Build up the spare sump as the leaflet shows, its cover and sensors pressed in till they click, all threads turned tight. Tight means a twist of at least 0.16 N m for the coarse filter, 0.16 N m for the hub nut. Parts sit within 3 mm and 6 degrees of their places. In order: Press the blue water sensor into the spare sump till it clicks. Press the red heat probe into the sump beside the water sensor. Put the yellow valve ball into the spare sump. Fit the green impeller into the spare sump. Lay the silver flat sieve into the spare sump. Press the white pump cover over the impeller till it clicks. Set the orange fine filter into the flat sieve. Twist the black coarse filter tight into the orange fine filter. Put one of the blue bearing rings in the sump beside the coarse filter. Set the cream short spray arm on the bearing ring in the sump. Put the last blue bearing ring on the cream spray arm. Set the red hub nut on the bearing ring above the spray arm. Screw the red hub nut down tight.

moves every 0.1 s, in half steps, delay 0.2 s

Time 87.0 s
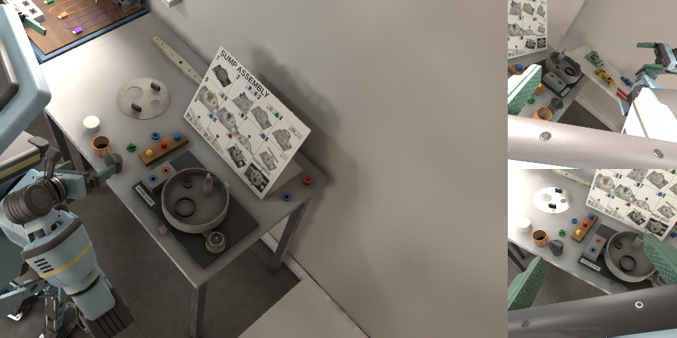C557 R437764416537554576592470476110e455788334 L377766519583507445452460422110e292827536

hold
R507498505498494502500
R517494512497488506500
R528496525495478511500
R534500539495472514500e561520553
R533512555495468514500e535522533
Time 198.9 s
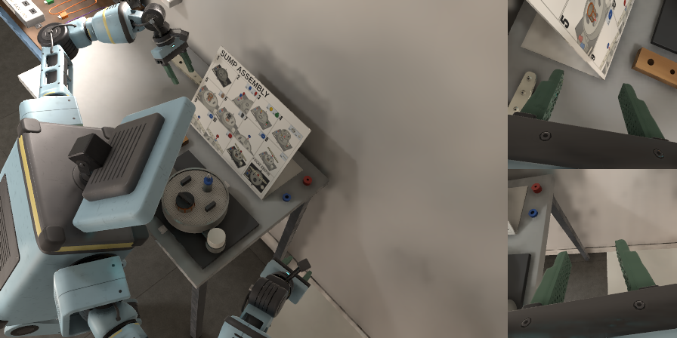C557 R570810375549565559577499437052e501797281 L482820546542584465436500423064e390795546

L488544606518510520500e557504505
L492546605520510520500e562502502
L494550603522510520500e566502500
L495556597522510520500e570502498
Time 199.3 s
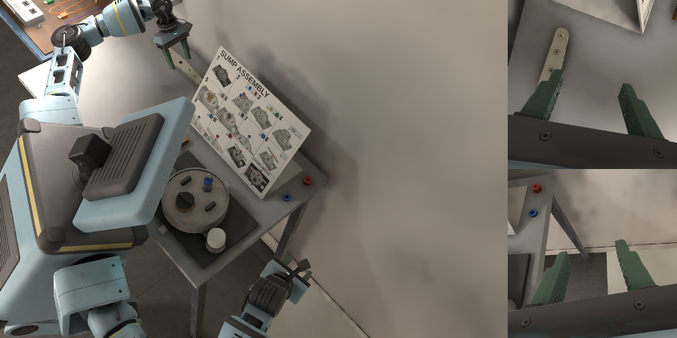C557 R570810375549565559577499437052e501797281 L479829569527592473430499429064e401796547

L495550577520508516500
L497538555515506513500
L499520528511504507500
hold
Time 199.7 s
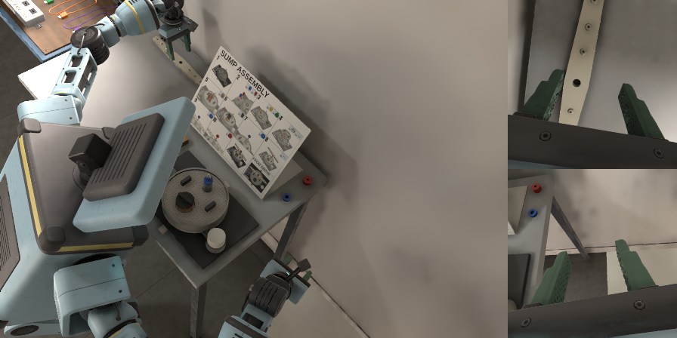C557 R570810375549565559577499437052e501797281 L477840587514598484425499433064e413797546

L500500502
hold
L502502502
L500510504500498500500
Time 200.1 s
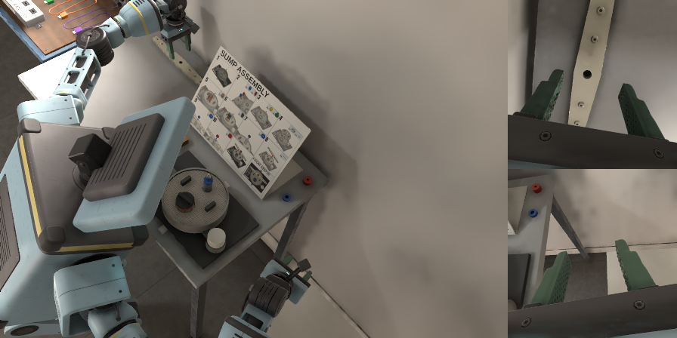C557 R570810375549565559577499437052e501797281 L477841590512598487425500434064e414797546

L501522508
L501534508
L502544504500498500500
L504548500
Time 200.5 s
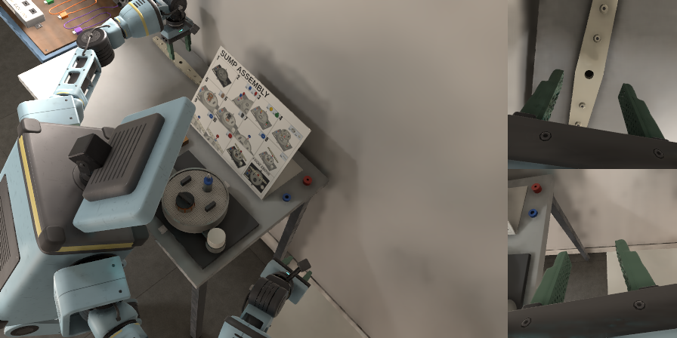C557 R570810375549565559577500437052e501797281 L477844591512598487425500434064e415798546

L504544496
L504534496
L504524498
hold
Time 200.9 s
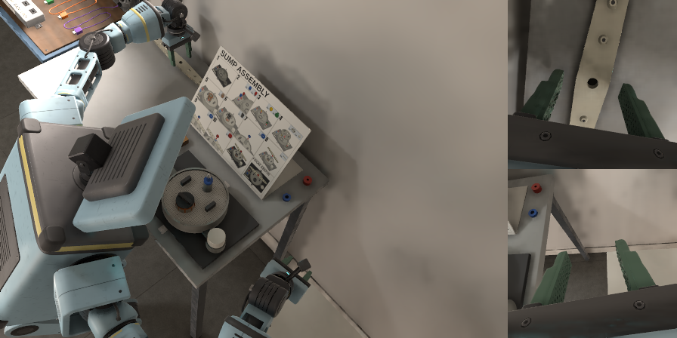C557 R570810375549565559577500437052e501797281 L478854590512598487426500433064e415802546

L500504500
hold
L500500500500500500460
L500500500500500500460
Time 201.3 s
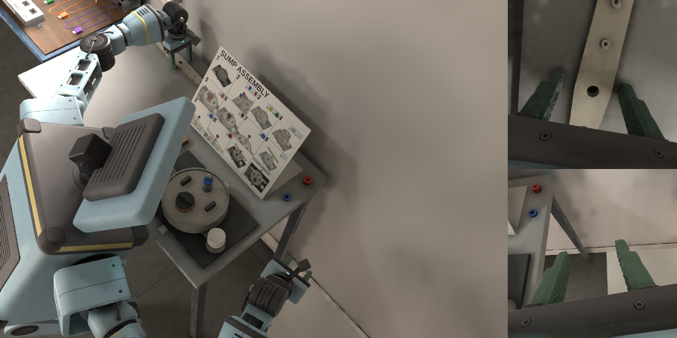C557 R570810375549565559577500437052e501797281 L478856590512598487426500433064e415802546

L500500500500500500460
L500500500500500500460
L500500500500500500490
L500500500500500500490
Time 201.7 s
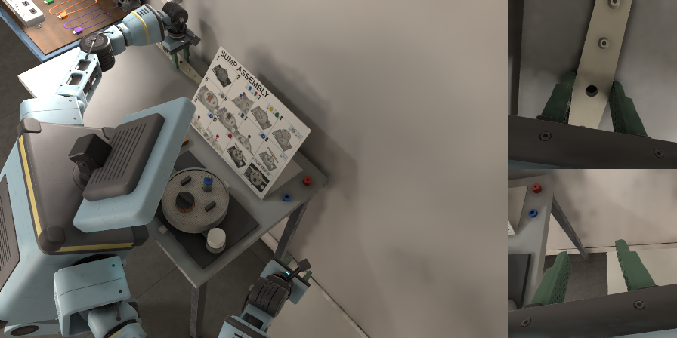C557 R570810375549565559577500437052e501797281 L478856590512598487426500433039e415802546

L500500500500500500490
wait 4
L500482500
L498460498500502500500
L487432491500508500500
L474416478500514500500
L462418455500520500500
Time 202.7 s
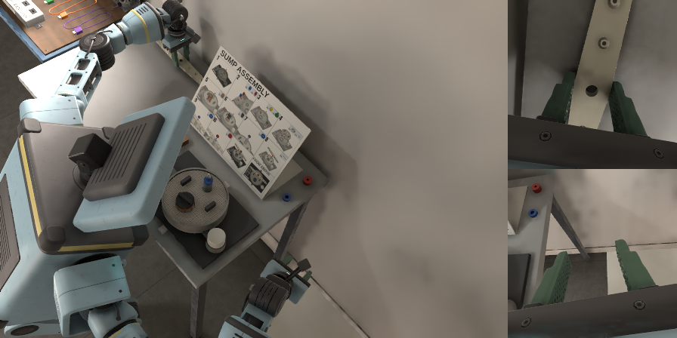C557 R570810375549565559577499437052e501797281 L478851590512598487425500434039e414800546

L456432434498524500500
L458446416498524500500
L465456405498522500500
L474466398498518500500
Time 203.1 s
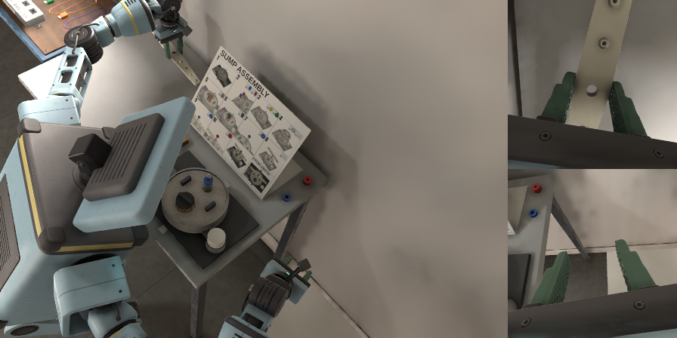C557 R570810375549565559577500437052e501797281 L470835579510598486416500446039e399796547

L482472395498516500500
L492474394498514500500
L500474392498510500500
L510476391498506500500
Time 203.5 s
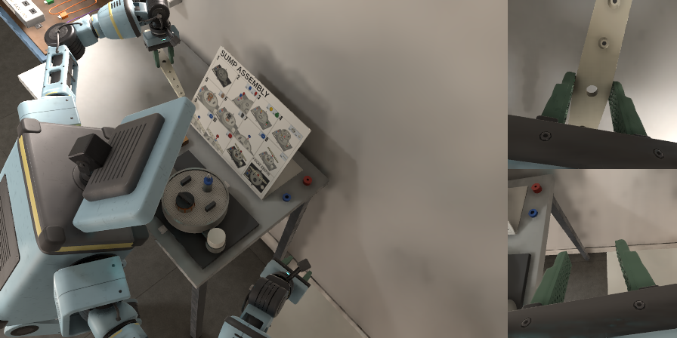C557 R570810375549565559577500437052e501797281 L464827554507598484409500459039e389795546

L518476392
L526476395e533494505
L533476397498498498500e547492506
L539476396498496498500e561494504
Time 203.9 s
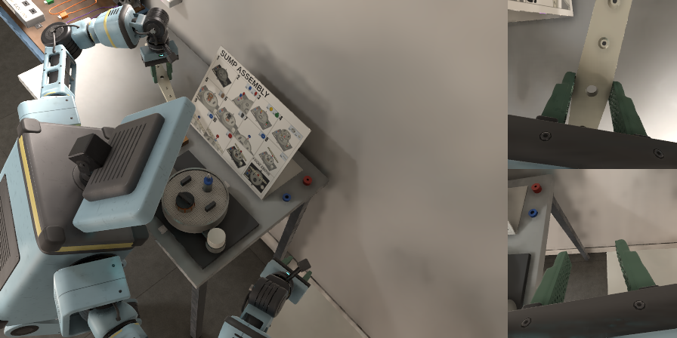C557 R570810375549565559577499437052e501797281 L467822534507598484408500461039e392794546

L543476398498492500500e575494503
L545476399498490500500e582486498
L547478401500490498500
L549478401500490498500
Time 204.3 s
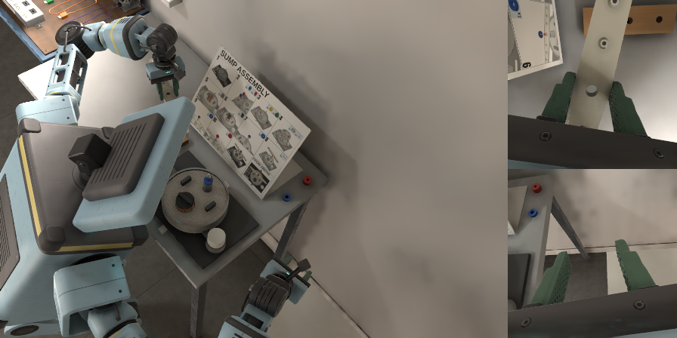C557 R570810375549565559577499437052e501797281 L475817513507598484410499457039e407792547

L551480403498488500500
L553482405498488500500
L553484405500488500500
L555486404500486498500e597472459
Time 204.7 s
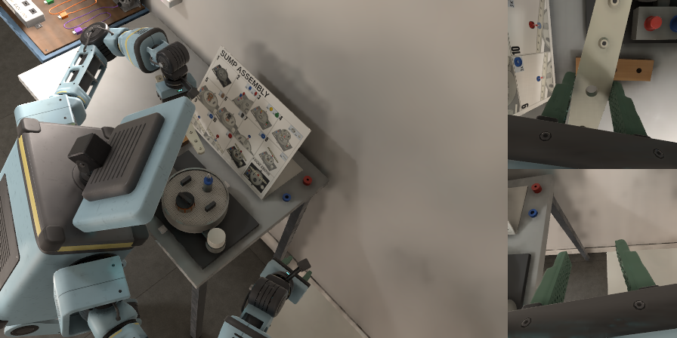C557 R570810375549565559577499437052e501797281 L485813492508598484413499450039e428789543

L555490404500486498500
L553492405498486498500
L551498405498486500500
L549510405500488500500
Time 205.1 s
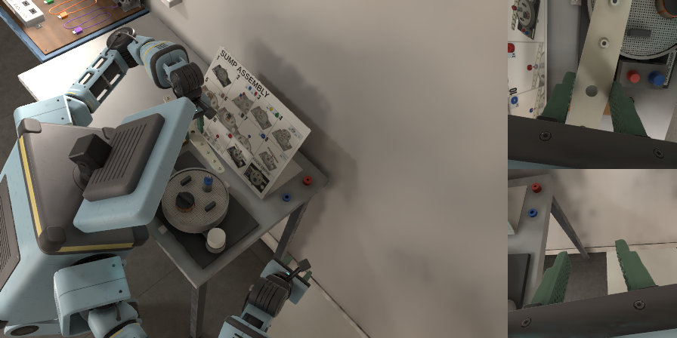C557 R570810375549565559577499437052e501797281 L497810472510598486419500442039e448784532

L545518405500490500500
L531522425
L515524448500496498500
L506516475
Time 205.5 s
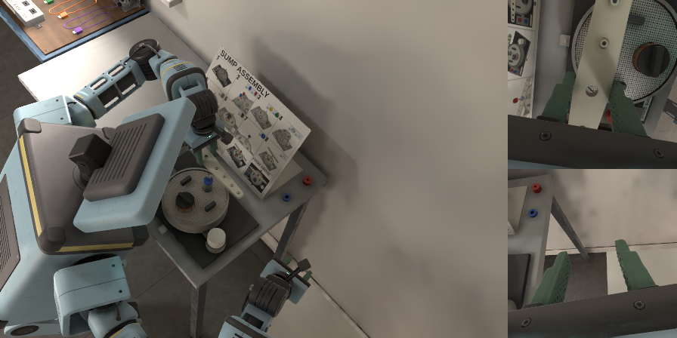C557 R570810375549565559577499437052e501797281 L507813452510599487424499435039e463783519

hold
hold
hold
L498502500
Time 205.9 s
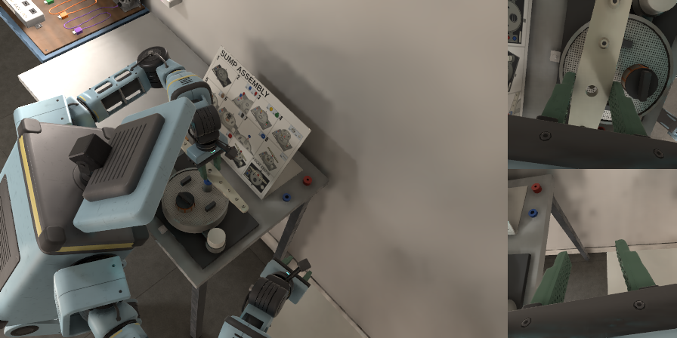C557 R570810375549565559577499437052e501797281 L508816447511598487425500434039e465784517

L496506500
L496510502
L496510502500498500500
L498510500
L500510500
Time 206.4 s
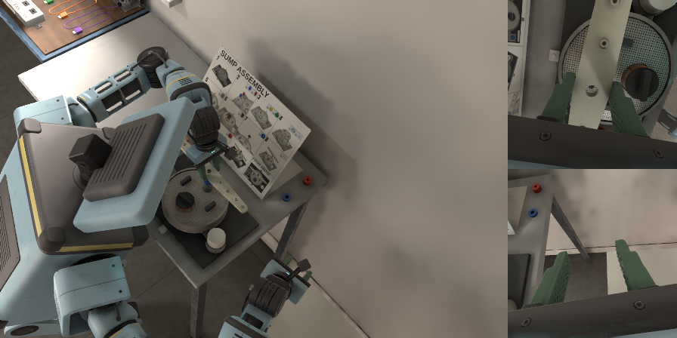C557 R570810375549565559577500437052e501797281 L508817447511598487425500434039e465785518

L500510500e498500502
L500510500e496500504
L500510500
L500512500
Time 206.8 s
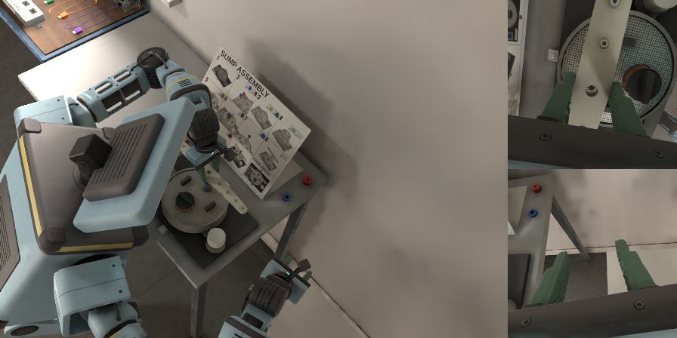C557 R570810375549565559577500437052e501797281 L508819447511599487425500433039e465785518

L500512500
L500510500
L500510500
L500510500
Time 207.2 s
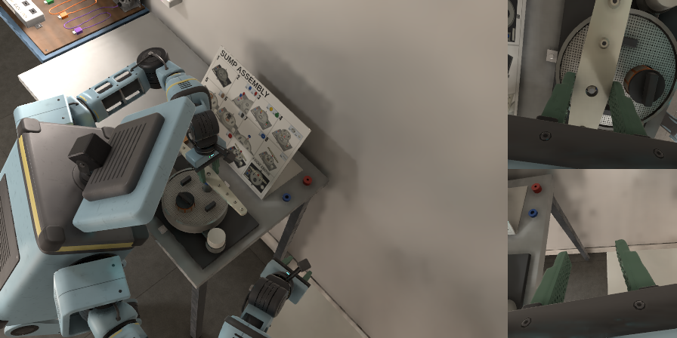C557 R570810375549565559577500437052e501797281 L508822447511598487425500433039e465786519

L500510500
L500510500
L500510500
L500512500
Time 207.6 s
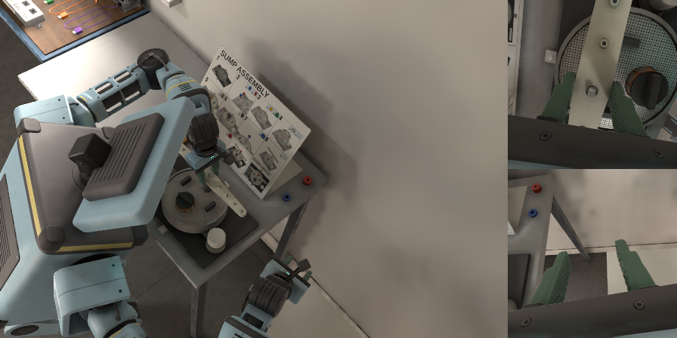C557 R570810375549565559577500437052e501797281 L508824447511599487425500433039e465788519

L500512500
L500510500
L500508500
L500500500
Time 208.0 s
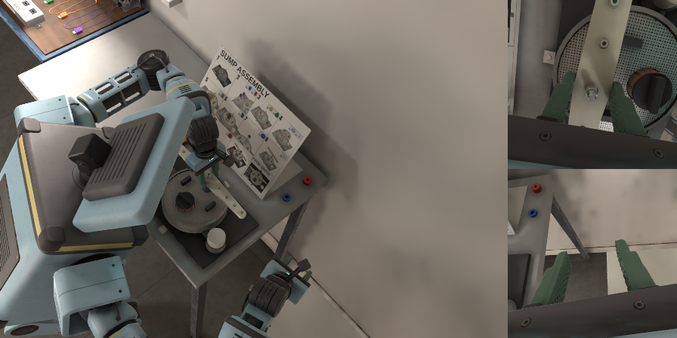C557 R570810375549565559577500437052e501797281 L508827447511598487425500433039e464789519

hold
hold
hold
hold
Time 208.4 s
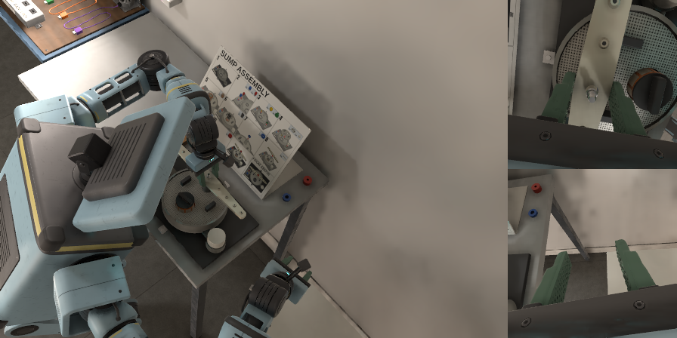C557 R570810375549565559577500437052e501797281 L508827447511599487425500433039e464789519

hold
L500500500500500500514
hold
hold
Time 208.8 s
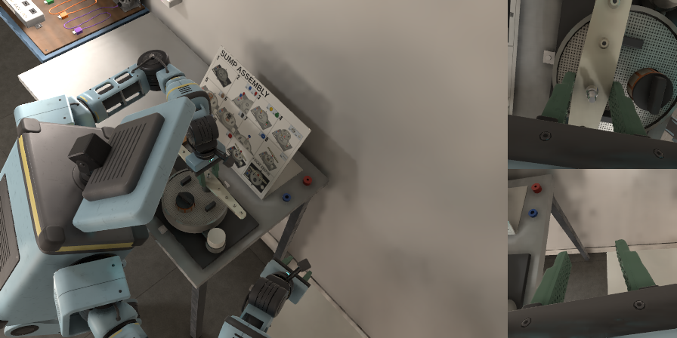C557 R570810375549565559577500437052e501797281 L508827447511599487425500433048e464789519

hold
hold
hold
hold
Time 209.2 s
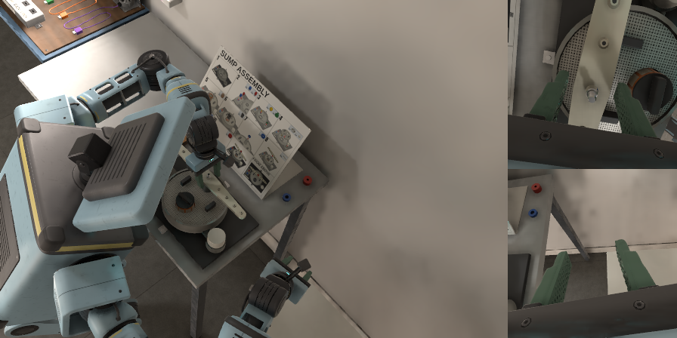C557 R570810375549565559577500437052e501797281 L508827447511599487425500433053e464789519

R502512520500498500500 L498482500
R504524544502494500500 L496460504498498500500
R504538568502492500500 L492440523493488495500
R506546582502490498500 L486432543491478491500
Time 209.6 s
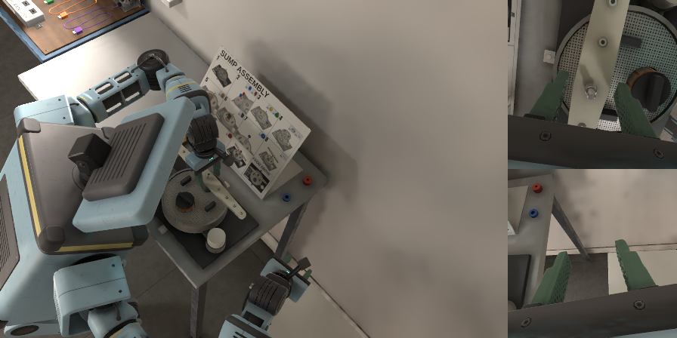C557 R570814381547564560579500439052e504798284 L507821448512598486426499432053e464787519

R505548592502490498500 L483440556489474487500
R505548592502490500500 L484458564489470485500
R504548590502490500500 L484470568489470485500
R506548590500490500500e540524563 L485474572489470485500
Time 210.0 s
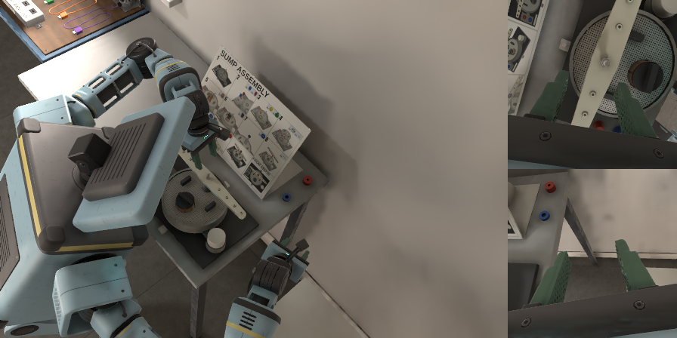C557 R571823398543563564583500444052e513804295 L504810458523596482440500420053e453784529

R506548590500490500500e539520569 L485478574488470483500
R507546592500488500500 L485480576490470481500
R503548592500488500500 L485482580492470481500
R498548591500490500500 L486482584492470479500e405508535
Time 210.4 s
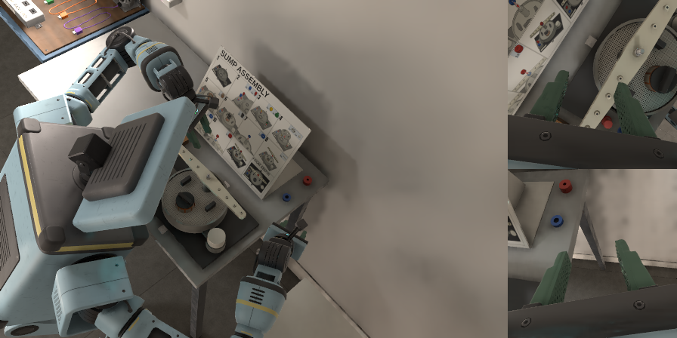C557 R572833417538563568587500451052e522809309 L501805474539590482459499409053e436786539

R490546587502492500500 L484482586494472478500e400508529
R482544584502494500500 L482480592496472476500e396512524
R478534566 L481480598496474476500e389514516
R478520544 L481478598496478474500
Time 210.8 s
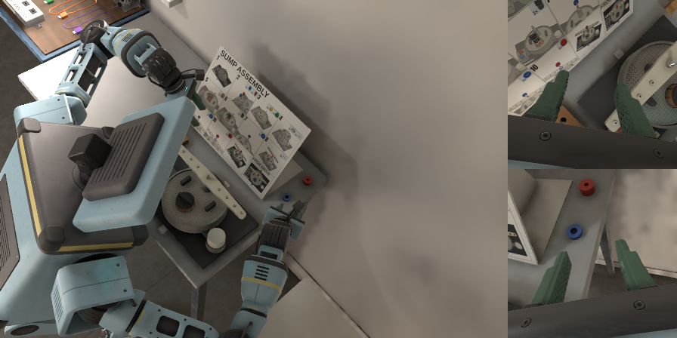C557 R571843436533563570590500457052e526816325 L497802492557581488479500402053e415788546

R486510519 L483480580498486478500
L489486555499492486500
L497492528
hold
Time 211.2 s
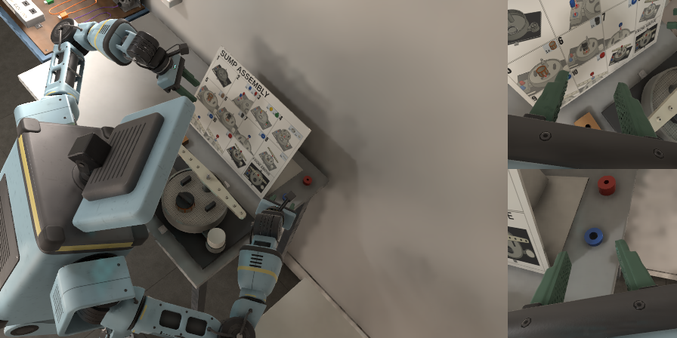C557 R567846442533563570590500457052e527818329 L494798509570571493491500400053e395791546

L500500502
hold
R500500502
R505506508
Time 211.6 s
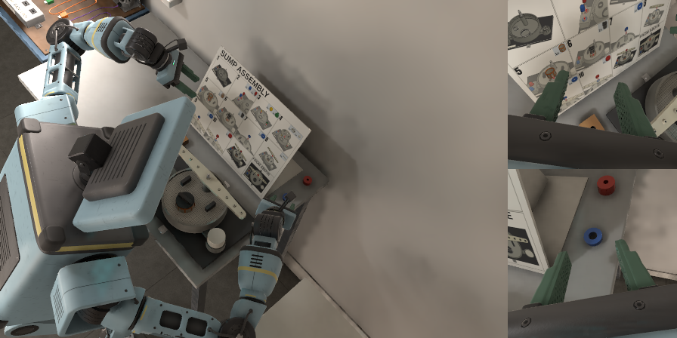C557 R567846442533563570590500457052e527818329 L494797511570571494491500400053e394791546

R508514517
R511522527
R515526533 L500500500500500498500
R517530537
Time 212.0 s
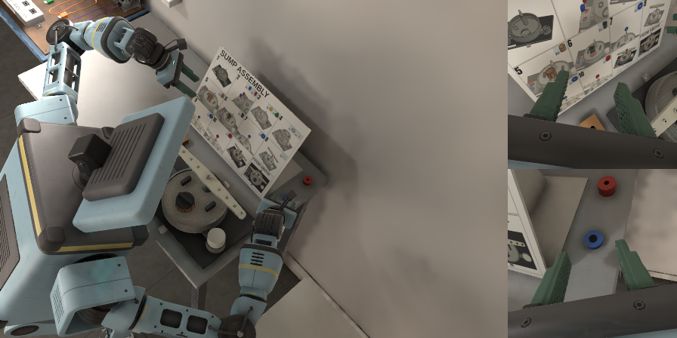C557 R569848445533563570590500457052e527819333 L494797510570571494491500400053e394791546

R517528535
R513522527
R508514519
R503508510
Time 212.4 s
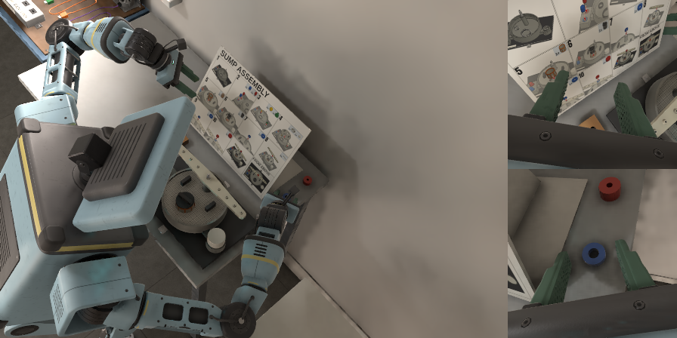C557 R572854452533563570590500457052e527821341 L494797511570571494491500400053e394791546

hold
hold
R500500500500500500460
R500500500500500500460
R500500500500500500460
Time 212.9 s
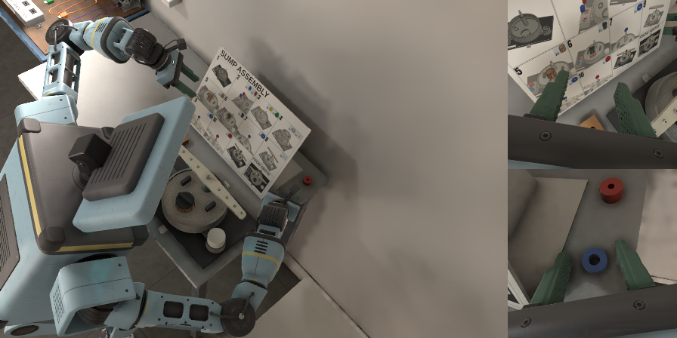C557 R573855453533563570590500457052e527822343 L494797510570571494491500400053e394791546

R500500500500500500463
hold
hold
hold
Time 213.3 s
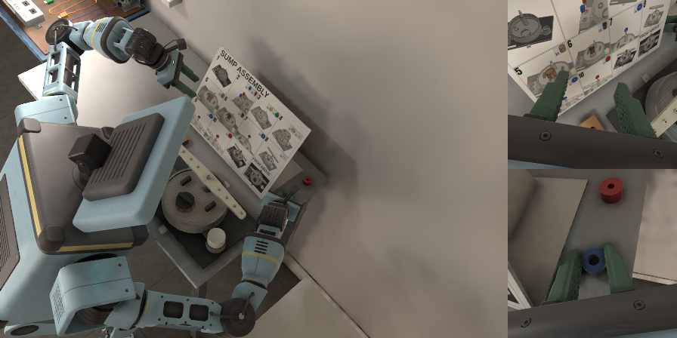C557 R573855453533563570590500457027e527822343 L494797510570571494491500400053e394791546

hold
R500482500
R500458498
R501428488e511460487
R498408476
R479402470500498500500
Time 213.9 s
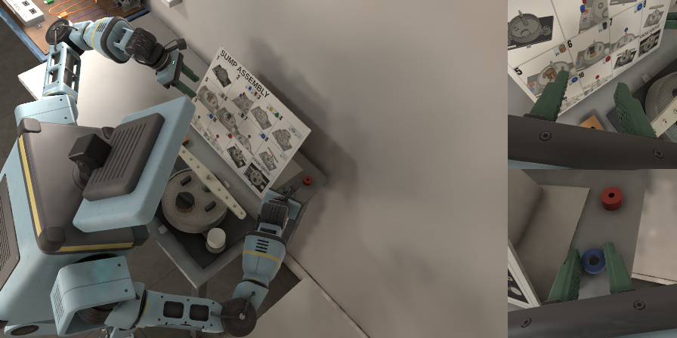C557 R573847452533563570590500457027e528818341 L494797511570571494491500400053e394791546

R455406468498496500500
R433416472
R418428478500498500500 L500500500
R406440487500496500500e502468478
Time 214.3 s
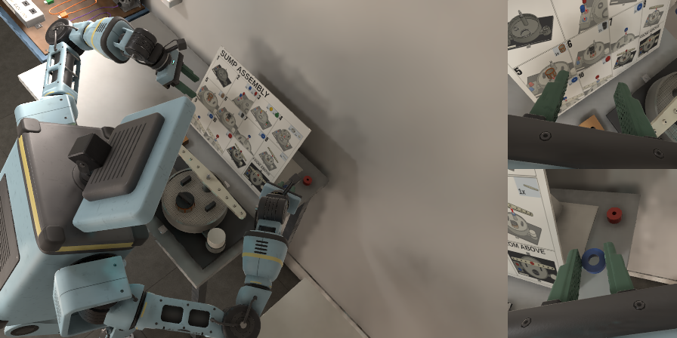C557 R565827446533563570591499458027e529809334 L494797510570571494491500400053e394791546

R401448493
R396456500
R392462504500496502500
R390470510
